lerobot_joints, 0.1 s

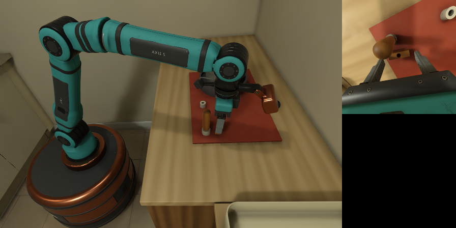R joints 41 21 78 0 85 -7, 657 -519 62, -5 4 -100, 56 83 0, 76. Camera 365 -933 567, 21 70 -68, 93 -36 -9
{"j1.pos": 40.9, "j2.pos": 20.7, "j3.pos": 77.7, "j4.pos": -0.3, "j5.pos": 85.2, "j6.pos": -6.8, "grip.pos": 69}

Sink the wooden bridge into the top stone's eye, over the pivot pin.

{"j1.pos": 41.0, "j2.pos": 20.9, "j3.pos": 79.1, "j4.pos": -0.3, "j5.pos": 83.7, "j6.pos": -6.4, "grip.pos": 69}
